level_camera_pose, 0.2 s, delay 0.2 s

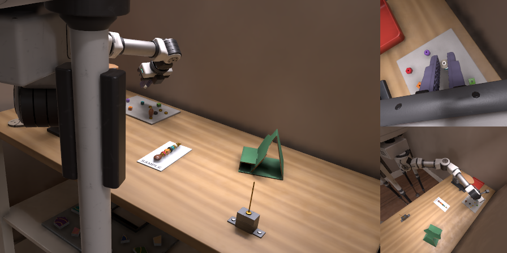R -125 478 1424, -39 73 57, 82 0 57, 14. Base. Camera 572, 4 41 91, 100 -9 0
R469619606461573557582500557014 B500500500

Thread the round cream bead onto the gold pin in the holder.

R487616587472572563592500540000
